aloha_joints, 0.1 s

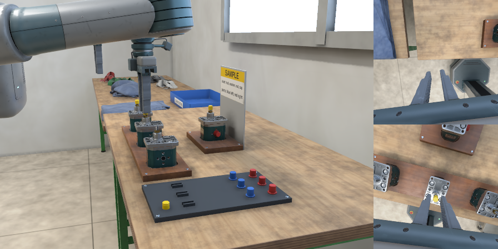R joints 98 18 -93 114 97 -86 -90, 485 1 138, 0 0 -100, 11 -99 0, 27. L joints 107 91 -85 127 -77 107 -136, 368 503 214, 0 0 -100, 11 -99 0, 25. Torso joints 722. Base. Camera 310 -1114 368, 26 93 -25, 96 -27 -1
[1.866, 1.593, -1.490, 2.213, -1.352, 1.872, -2.375, 0.20, 1.714, 0.307, -1.624, 1.988, 1.692, -1.509, -1.576, 0.21, 0.722, 0.000, 0.000, 0.000]

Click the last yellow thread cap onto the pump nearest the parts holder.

[1.866, 1.593, -1.490, 2.213, -1.352, 1.872, -2.375, 0.20, 1.728, 0.310, -1.611, 1.986, 1.712, -1.519, -1.581, 0.21, 0.722, 0.000, 0.000, 0.000]
